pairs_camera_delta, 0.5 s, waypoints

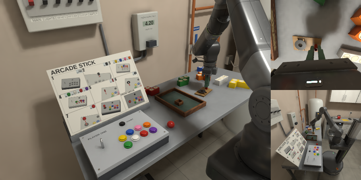R 443 -33 991, 10 88 46, 59 -42 69, 13. Base. Camera 1305, -9 -88 -46

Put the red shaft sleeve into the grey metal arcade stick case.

position x=-5 y=-27 z=-16 grip=-12 | base forward=+0 left=+0 turn_left=+0.0
